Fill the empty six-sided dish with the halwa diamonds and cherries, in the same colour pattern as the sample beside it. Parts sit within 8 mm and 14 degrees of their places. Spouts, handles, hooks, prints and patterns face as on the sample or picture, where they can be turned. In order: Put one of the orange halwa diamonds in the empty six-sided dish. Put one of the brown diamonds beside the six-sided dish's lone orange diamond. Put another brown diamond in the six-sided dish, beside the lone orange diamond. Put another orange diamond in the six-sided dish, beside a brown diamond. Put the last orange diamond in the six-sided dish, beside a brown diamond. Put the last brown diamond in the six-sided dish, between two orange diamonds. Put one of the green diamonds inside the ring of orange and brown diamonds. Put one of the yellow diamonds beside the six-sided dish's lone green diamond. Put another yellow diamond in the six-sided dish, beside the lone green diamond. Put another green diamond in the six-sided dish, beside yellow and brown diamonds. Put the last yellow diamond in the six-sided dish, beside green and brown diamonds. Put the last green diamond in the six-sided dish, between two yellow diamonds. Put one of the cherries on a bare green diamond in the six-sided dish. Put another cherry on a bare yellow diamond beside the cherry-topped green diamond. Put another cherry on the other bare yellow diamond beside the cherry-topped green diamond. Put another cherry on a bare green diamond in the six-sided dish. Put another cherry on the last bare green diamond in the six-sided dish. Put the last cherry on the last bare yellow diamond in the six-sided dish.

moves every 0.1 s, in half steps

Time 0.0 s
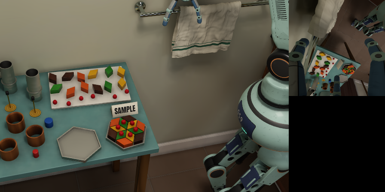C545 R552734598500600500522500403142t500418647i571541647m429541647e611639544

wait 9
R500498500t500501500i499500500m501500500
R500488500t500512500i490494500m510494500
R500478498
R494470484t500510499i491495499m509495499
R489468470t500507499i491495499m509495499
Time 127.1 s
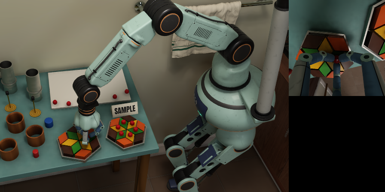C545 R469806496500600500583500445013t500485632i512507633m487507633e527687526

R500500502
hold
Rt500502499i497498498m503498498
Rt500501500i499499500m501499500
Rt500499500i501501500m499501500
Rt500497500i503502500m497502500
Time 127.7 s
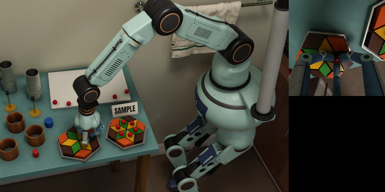C545 R469806496500600500583500445015t500484633i513507633m486508633e527687526

Rt500494500i505503500m495503500
Ri506503500
Rt500497500i504502500
R500498500t500497500i504502500m497502500
R500488500
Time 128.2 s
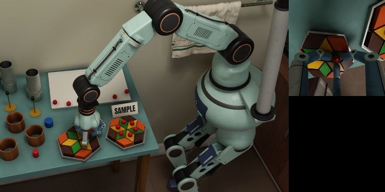C545 R469806496500600500583500445028t500478633i519511633m481511633e527687526

R502474502
R512462520
R521460544500502500500
R533470569500504500500
R545484585500504500500
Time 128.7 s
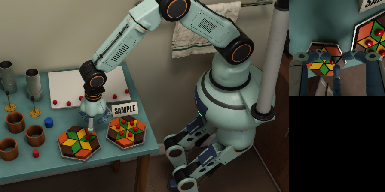C545 R474797507500600500582500443030t500477633i520511633m480512633e532677532

R548494593500504500500
R548498597502506498500
R546500595502506498500
R548500595500504498500
R550500597500504500500
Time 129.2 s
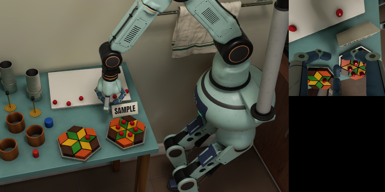C545 R488797533500600499580500440030t500477633i520511633m480512633e539667544

R548500597502506500500
R548500595502506498500
R548502593502504498500
R545510589502504500500
R539518577502504500500
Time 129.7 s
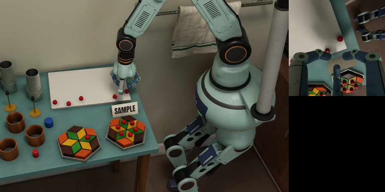C545 R501798558500600500577500436030t500477633i520511633m480512633e544661555

R529532556502504498500
R517542532500504498500
R506538514
R500526504502502500500
R500514500
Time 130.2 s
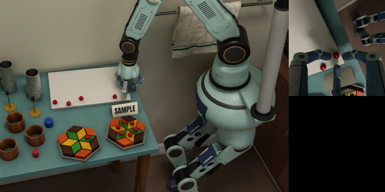C545 R504807564501600500575500434030t500477633i520511633m480512633e539665559

hold
hold
hold
R500510500t500506500i495497500m505497500
R500518502
R498518502t500505500i495497500m505497500
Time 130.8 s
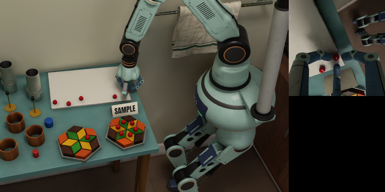C545 R504809564501600500575500434023t500481633i517510633m483510633e537667559

R498512502t500504500i495497499m505497499
R500506500t500503500i495497500m505497500
Rt500503500i495498500m505497500
Rt500499500i499500500m501500500
Rt500501498i497499497m503499497
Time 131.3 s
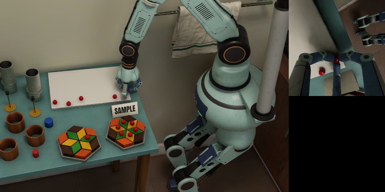C545 R504811564500600500575500434013t500484633i512507634m487507634e536668559

Rt500502497i496498496m504498496
Rt500503498i496498497
R500498500t500503499m504498498
R500488500
R500476500
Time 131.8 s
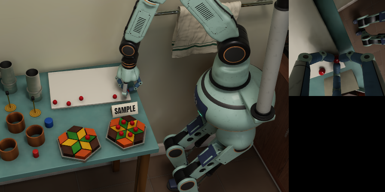C545 R504810564500600500575500434013t500485632i512507632m488507633e537667559

R500460498
R496448492t500502499i497498498m503498498
R483450466500502500500
R469460435
R461478415
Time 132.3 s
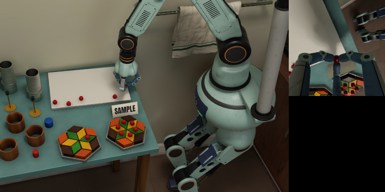C545 R501798557500600501575500433013t500485632i512506632m487507633e544661555

R456492407498502500500
R456498405
R456500405498502500500
R458500407
R458502405498502502500
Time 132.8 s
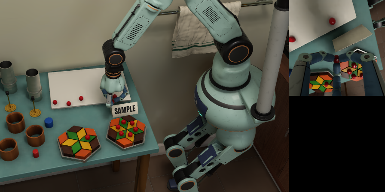C545 R488797532501600501574500432013t500485632i512506632m487507633e540666544

R456502403
R456500405500502500500i497498499
R456500405500504500500
R458500409
R459502413i497498498
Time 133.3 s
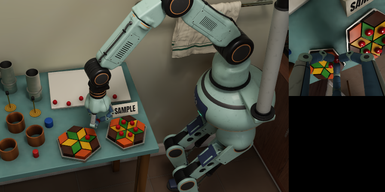C545 R476797506500600501572501430013t500485632i512506633m487507633e534676532

R463506419498502500500i496498497m504497497
R467514429
R473520442498502502500i497499498m503498498
R483528460498502502500t500502499
R490534480
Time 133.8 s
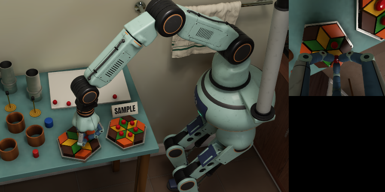C545 R468801488500600501571500429013t500485633i512506633m487507633e528687523

R496530492i497498498m504498498
R500522498
R500512500
R500504502
hold
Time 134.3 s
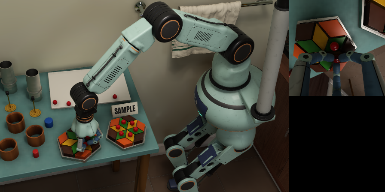C545 R468806487500600500571500429013t500484633i512506633m488507633e527691522

hold
Ri498499498m503498498
Rt500501500i499500500m501499500
Rt500499500i501501500m499501500
Rt500496500i503502500m497502500
Rt500494500i505502500m495503500
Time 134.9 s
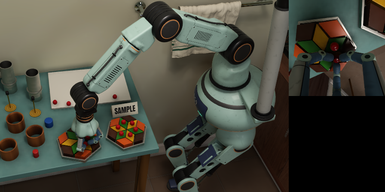C545 R467806487500600500571500429017t500482633i514507633m486508633e527691522

Ri505503500m495503500
Rt500498500
R500498500t500497500i504503500m496502500
R500488500t500498500
R500476502
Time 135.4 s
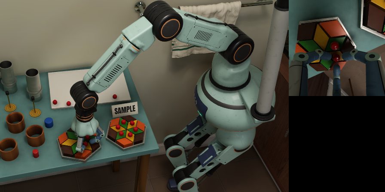C545 R467805487500600500571500429030t500477633i520511633m480511633e527690522

R508464518
R515460540500502500500m500501500
R523468568500504500500
R529482586500506500500
R532492597502506498500
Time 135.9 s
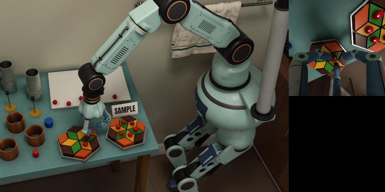C545 R473797503499600500568500427031t500477633i520511633m480512633e532679530

R534498599502504498500
R534500597500504500500
R534500597500506500500
R534500597502506498500
R532500597502504498500
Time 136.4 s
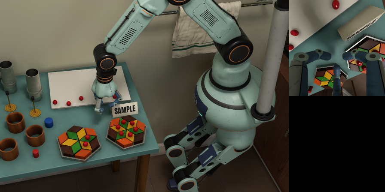C545 R483797530500600500565500424031t500477633i520511633m480512633e537669542

R532500597502504500500
R532502595502506500500
R531510587
R527520574500504500500
R517532552500506500500
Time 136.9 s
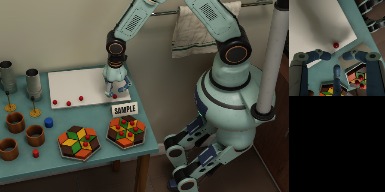C545 R491800553499600499561500421031t500477633i520511633m480512633e539665553

R510540528
R504536510
R502526502
R500514500
hold
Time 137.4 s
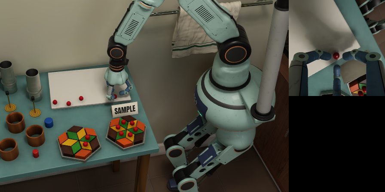C545 R492807555500600500560500420031t500477633i520511633m480512633e535669554

hold
R500510500t500505500i495498500m505497500
R500518502
R498518502t500505500i495498500m505497500
R498512502t500504500i495497500m505497500
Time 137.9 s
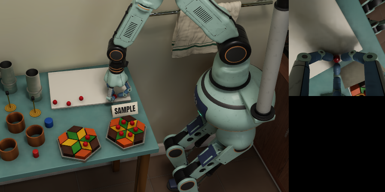C545 R491810555500600500560500420020t500482633i515509633m485509633e533671555

Rt500503500i496497500m505497500
R500502500t500504500i495497500m505497500
Rt500504500i495497500m503498500
Rt500501499i498499498m502498498
Rt500501497i496498496m504497496
hold
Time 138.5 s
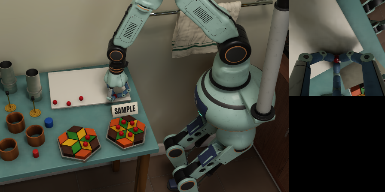C545 R491811556500600500560500420013t500484633i512507633m488506633e532672555

R500498500t500502498m504498497
R500488500i497498498m504499498
R500476500
R500460498
R496448492
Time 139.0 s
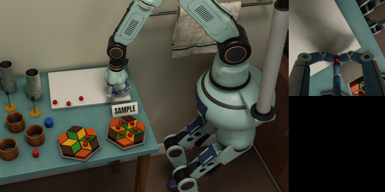C545 R491806555500600500560500420013t500484632i512507632m488506633e535668555

R483450466500498500500
R467462437500496498500
R455478417500494498500
R451492411500494500500
R452498409500496500500
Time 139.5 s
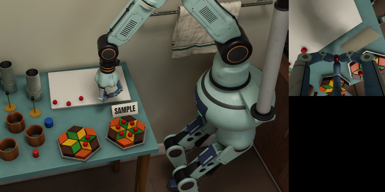C545 R482797539500600500563500423013t500484632i512507632m489507633e537668547

R454500409500496500500
R452500407498494500500
R452500407498494502500
R453502413498496502500
R457506421500496500500
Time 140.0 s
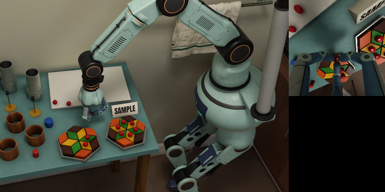C545 R469797514500600500567500425013t500484632i512507632m489507633e531677536

R463514431500494500500
R469522441m503497498
R481528462498496502500
R490534482498496502500
R496530494
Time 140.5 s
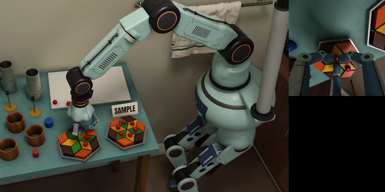C545 R462803501500600500570500428013t500484632i512507632m488506633e525688529

R500522498
R500510500
R500504500
hold
hold
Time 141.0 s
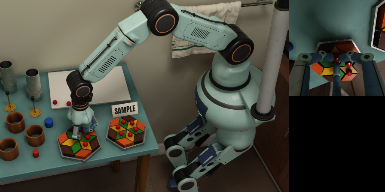C545 R462806501500600500570500428013t500484632i512507632m488506633e524690528

R500500500t500501500i498499499m501499499
Rt500501500i500499500m501500500
R500500500t500498500i502501500m498501500
Rt500495500i504502500m496502500
R500500500t500493500i506504500m493504500
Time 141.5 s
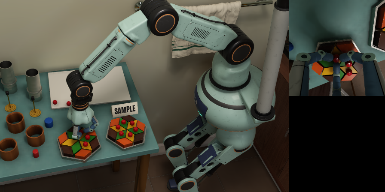C545 R462806501500600500570500428018t500481632i515508632m486507633e524690528

R500500500500498500500t500497500
hold
Rm499501500
R500498500t500498500i502501500m498502500
R500488500i502501500
R500476504
